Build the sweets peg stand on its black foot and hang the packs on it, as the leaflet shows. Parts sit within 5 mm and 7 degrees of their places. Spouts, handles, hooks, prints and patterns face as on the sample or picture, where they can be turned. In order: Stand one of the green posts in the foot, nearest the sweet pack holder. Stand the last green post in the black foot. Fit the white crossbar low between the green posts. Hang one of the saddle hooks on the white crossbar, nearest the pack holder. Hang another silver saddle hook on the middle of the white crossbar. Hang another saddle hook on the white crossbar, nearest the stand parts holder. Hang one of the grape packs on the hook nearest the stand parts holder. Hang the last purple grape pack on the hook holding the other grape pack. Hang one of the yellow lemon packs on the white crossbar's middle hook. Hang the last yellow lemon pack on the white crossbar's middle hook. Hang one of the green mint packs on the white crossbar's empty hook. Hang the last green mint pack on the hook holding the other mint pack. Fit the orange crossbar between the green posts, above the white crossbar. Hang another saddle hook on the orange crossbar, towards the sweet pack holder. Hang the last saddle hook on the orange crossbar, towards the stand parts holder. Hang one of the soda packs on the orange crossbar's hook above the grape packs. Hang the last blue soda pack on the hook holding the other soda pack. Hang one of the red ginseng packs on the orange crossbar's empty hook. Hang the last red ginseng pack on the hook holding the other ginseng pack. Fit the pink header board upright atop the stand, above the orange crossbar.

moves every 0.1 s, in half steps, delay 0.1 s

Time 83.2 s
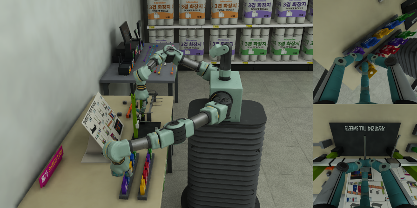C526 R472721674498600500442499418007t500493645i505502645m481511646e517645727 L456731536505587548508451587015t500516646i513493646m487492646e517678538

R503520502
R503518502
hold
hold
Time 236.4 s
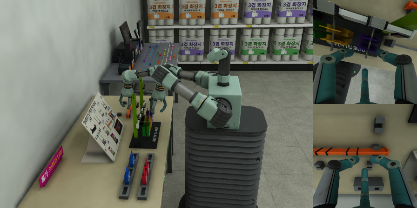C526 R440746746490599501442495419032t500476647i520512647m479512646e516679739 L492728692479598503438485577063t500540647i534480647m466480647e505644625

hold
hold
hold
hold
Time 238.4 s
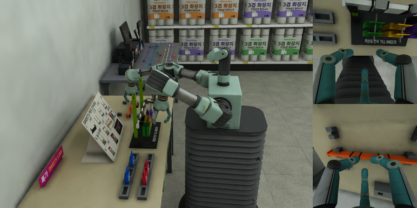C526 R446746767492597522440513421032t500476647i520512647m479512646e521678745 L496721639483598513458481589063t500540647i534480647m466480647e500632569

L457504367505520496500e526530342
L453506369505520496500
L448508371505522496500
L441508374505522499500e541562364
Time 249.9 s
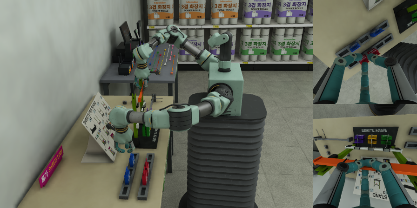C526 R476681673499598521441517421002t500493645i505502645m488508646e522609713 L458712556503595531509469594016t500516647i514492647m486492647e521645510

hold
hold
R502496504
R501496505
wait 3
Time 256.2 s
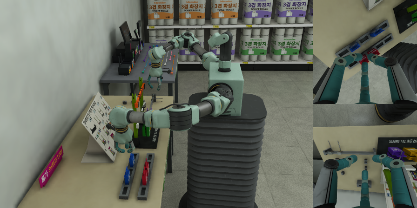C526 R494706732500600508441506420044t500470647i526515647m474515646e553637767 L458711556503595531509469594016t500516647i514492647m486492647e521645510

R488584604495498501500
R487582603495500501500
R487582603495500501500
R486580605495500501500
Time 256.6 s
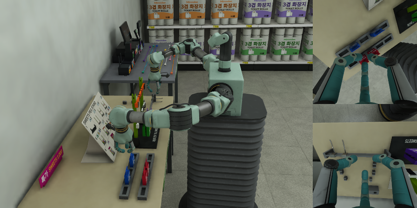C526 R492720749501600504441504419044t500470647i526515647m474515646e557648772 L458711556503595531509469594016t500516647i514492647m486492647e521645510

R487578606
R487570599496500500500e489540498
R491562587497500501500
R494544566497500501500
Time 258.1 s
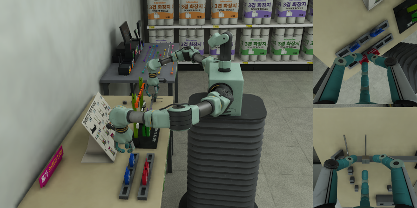C526 R488739774501600500441500419044t500470647i526515647m474515646e556658772 L458711556503595531509469594016t500516647i514492647m486492647e521645510

hold
R502506497499498502500
R500518496
R500532496
R498538496
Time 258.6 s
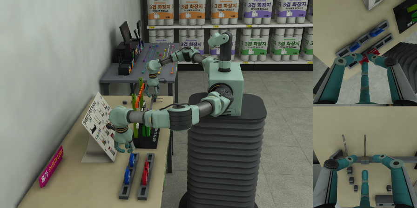C526 R488741773500600500442500419044t500470647i526515647m474515646e555660772 L458711556503595531509469594016t500516647i514492647m486492647e521645510

R499536497
R501530498
R503518499
hold
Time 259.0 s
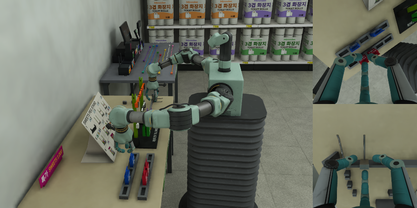C526 R487747773500600500442500419044t500470647i526515647m474515646e554662771 L458711556503595531509469594016t500516647i514492647m486492647e521645510

R503500499
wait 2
Rt500506500i495498500m504498500
hold
Rt500506500i495498500m504498500
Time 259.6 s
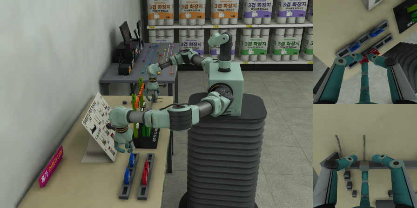C526 R487747773500600500442500419040t500473647i524514647m476514646e554663771 L458711556503595531509469594016t500516647i514492647m486492647e521645510

Rt500506500i495497500m504497500
Rt500505500i495497500
Rt500505500i495497500m504497500
Rt500506500i495497500m499500500
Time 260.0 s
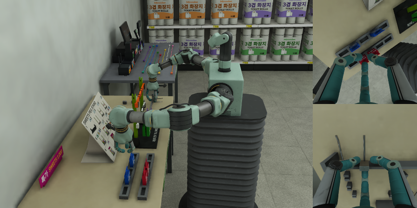C526 R487747773500600500442500419027t500480647i518511647m479512647e554663771 L458711556503595531509469594016t500516647i514492647m486492647e521645510

Rt500505500i495497500m499500500
Rt500505500i495497500
Rt500506500i495497500
Rt500505500i495497500
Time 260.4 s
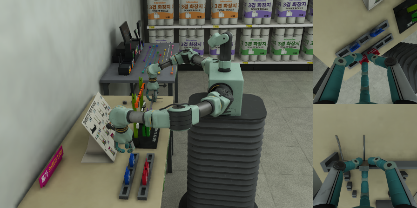C526 R487747773500600500442500419020t500486647i514508647m479512647e554663771 L458711556503595531509469594016t500516647i514492647m486492647e521645510

Rt500506500i495497500
Ri495497500
Rt500500499i494497500
Rt500506496i492496495m508496497
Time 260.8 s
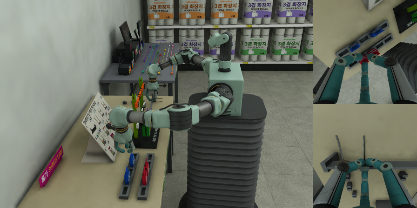C526 R488747773500600500442500419013t500492647i508505648m478512647e554663771 L458711556503595531509469594016t500516647i514492647m486492647e521645510

Rt500517490i480488484m522488489
Rt500526484i471484473m532482479
Rt500520488i477487480m526485484
R503492499
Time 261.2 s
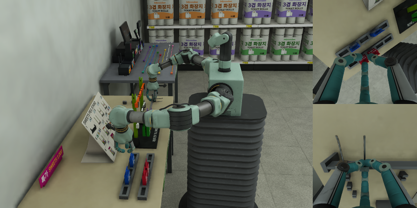C526 R488747773500600500442500419007t500495645i505503646m481512646e554663771 L458711556503595531509469594016t500516647i514492647m486492647e521645510

R503480499
R501462498
R501442498
R506428482
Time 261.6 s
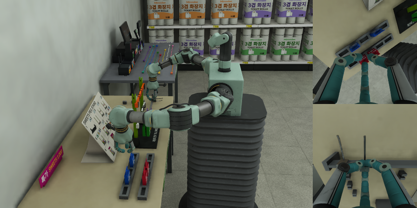C526 R487744773500600500442500418007t500495645i505503646m481512646e555661772 L458711556503595531509469594016t500516647i514492647m486492647e521645510

R512420459e514458504
R520418429e514456504
R523416407e513452501
R524416398500500500500t500520487i476486479m526484483e508452498
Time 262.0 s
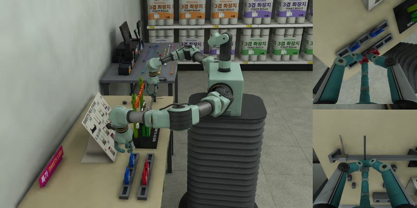C526 R489731766500600500442500418007t500495645i505503646m481512646e559654773 L458711556503595531509469594016t500516647i514492647m486492647e521645510

R520416394t500522485i473484476m530482480
R516414392t500524483i470482472m532481477
R515414391t500526481i469482470m534480475
R513416390t500523483i471483473m531481477
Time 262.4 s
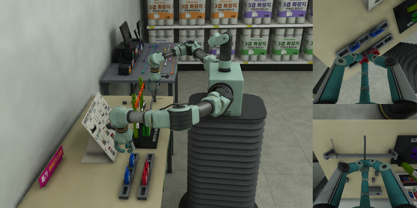C526 R492719750499600500442500418007t500495645i505503645m481512646e559647772 L458711556503595531509469594016t500516647i514492647m486492647e521645510

R508418389t500524483i470483472m532481477
R505418387499500502500t500519487i476485479m526484483
R500420387t500518489i477486481m525485485
R499422386
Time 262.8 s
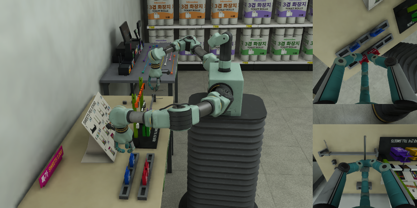C526 R494706732499600500442500418007t500495645i505503645m481512646e555638768 L458711556503595531509469594016t500516647i514492647m486492647e521645510

R494424386
R491426384
R485428383
R478434381e441432415
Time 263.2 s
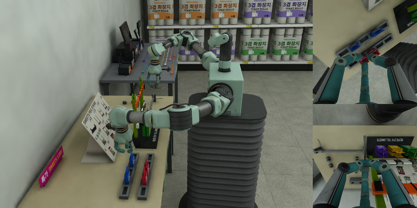C526 R493693713498600500442499418007t500495645i505503646m481512646e547627759 L458712556503595531509469594016t500516647i514492647m486492647e521645510

R474438381
R467442382499498502500
R461448380
R452456382
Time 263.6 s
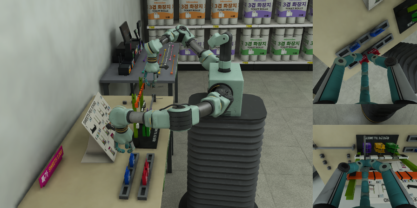C526 R488682691498600500442499418007t500495645i505503646m481512646e535614740 L458712556503595531509469594016t500516647i514492647m486492647e521645510

R444466385
R437478392
R438488404
R446496425499500502500
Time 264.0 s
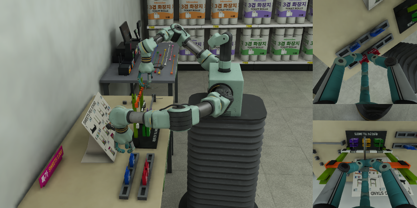C526 R479677671498600500443499418007t500495645i505503646m481512646e525611722 L458712556503595531509469594016t500516647i514492647m486492647e521645510

R460500449t500521486i474485478m528483482
R475500472t500518488i477487481m525485485
hold
hold
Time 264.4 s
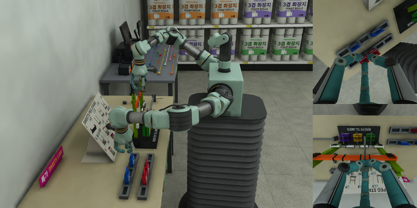C526 R472677662498600500443499418007t500495645i505503646m481512646e521612714 L458712556503595531509469594016t500516647i514492647m486492647e521645510

hold
hold
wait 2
R504498505
hold
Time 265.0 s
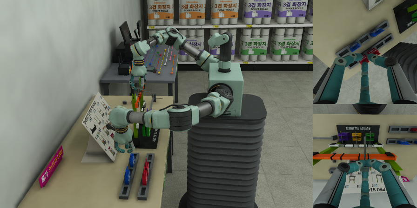C526 R471677662498600500443499418007t500495645i505503646m481512646e521612714 L458712556503595531509468594016t500516647i514492647m486492647e521645510

hold
hold
hold
R503502502501500503500
R505508503502498504500
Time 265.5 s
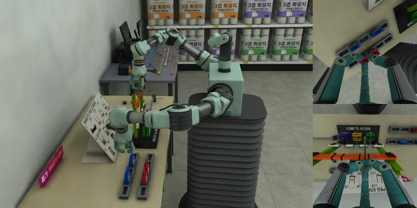C526 R472677662498600500443499418007t500495645i505503646m481512646e521612715 L458712556503595531509469594016t500516647i514492647m486492647e521645510

R507512504504498505500
R507512504502498504500
R505508503
R503504502
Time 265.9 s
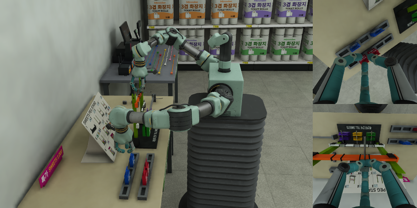C526 R472679662496600502443499418007t500495645i505503646m481512646e521613715 L458712556503595531509468594016t500516647i514492647m486492647e521645510

hold
hold
hold
R503502502
R503508502
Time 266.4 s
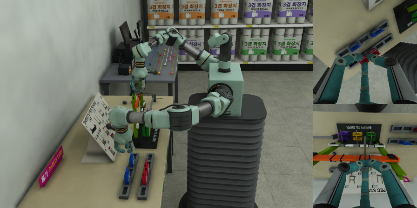C526 R472680662495600501444498417007t500495645i505503646m481512646e521613716 L458712556503595531509469594016t500516647i514492647m486492647e521645510

R501514503
R501516503
R502516501
R503514502
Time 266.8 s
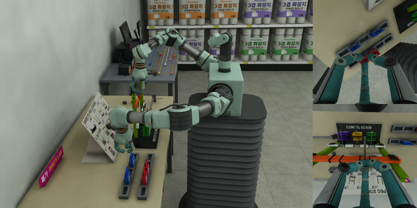C526 R472682662495600501444498417007t500495645i505503646m481512646e520614716 L458712556503595531509469594016t500516647i514492647m486492647e521645510

R503508502
hold
hold
hold
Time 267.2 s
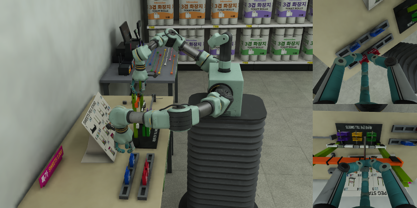C526 R472684663495600501444498417007t500495645i505503646m481512646e519615716 L458712556503595531509469594016t500516647i514492647m486492647e521645510

R502504501
R502510501
R502518501
R503520502
R503520502
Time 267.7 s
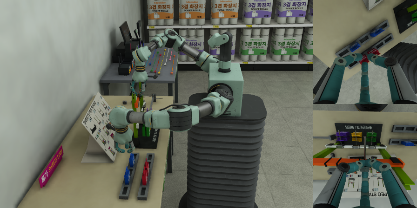C526 R472687662495600501444498417007t500495645i505503646m481512646e519617716 L458712556503595531509468594016t500516647i514492647m486492647e521645510

R503518502
hold
hold
Rt500519487i476486479m526484483
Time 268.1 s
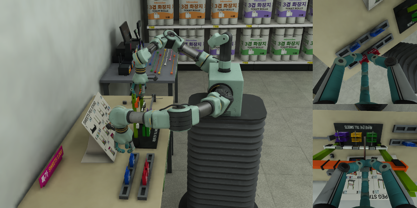C526 R472689662495600501444498417007t500495645i505503646m481512646e518618717 L458711556503595531509469594016t500516647i514492647m486492647e521645510

Rt500522485i473484476m529482480
R501502503t500524483i470482472m532481477
Rt500525482i469482470m534480475
Rt500521484i473484474m531482478
Rt500504494i490494489m517489490
Rt500483501i512507500m500499499
Rt500480502i520512502m493504501
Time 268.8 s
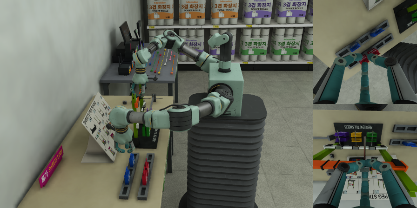C526 R472689662495600501444498417007t500494644i505503645m481511646e518618717 L458712556503595531509468594016t500516647i514492647m486492647e521645510

Rt500475503i521514504m492505502
Rt500484501i515510502
Rt500494500i506504500m497502500
Rt500501500i501500500
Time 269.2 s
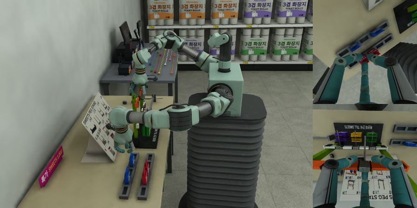C526 R472690663495600501444498417046t500468646i526515647m474515647e518618717 L458712556503595531509469594016t500516647i514492647m486492647e521645510

R503496502
hold
R503490502
R503480502497500501500
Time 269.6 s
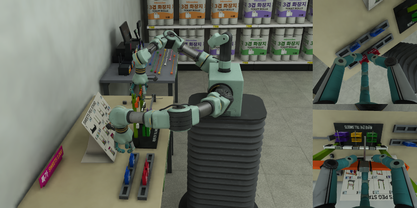C526 R472689663495600501444498417045t500470646i526515647m474515646e518618717 L458712556503595531509468594016t500516647i514492647m486492647e521645510

R508468509
R519458523
R536456546498500499500
R553464572e547474562
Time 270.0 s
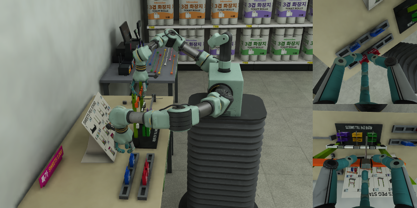C526 R474684665495600500444497417045t500470646i526515647m474515646e521615720 L458712556503595531509468594016t500516647i514492647m486492647e521645510

R565476595499502497500e559482582
R570492610
R568504613
R562518617
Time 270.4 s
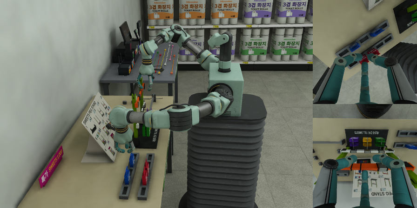C526 R484681682496600500443497418045t500470646i526515647m474515646e532613736 L458711556503595531509468594016t500516647i514492647m486492647e521645510

R557528618501500498500
R549540619
R543548617
R537556616501500498500
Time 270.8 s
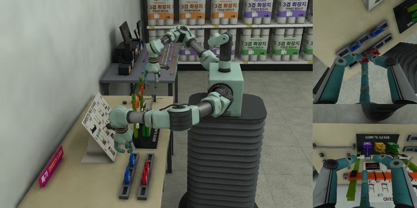C526 R492687701496600500443498418045t500470646i526515647m474515646e543620752 L458712556503595531509468594016t500516647i514492647m486492647e521646510

R533560616
R526564614
R523566612499500497500
R517570611
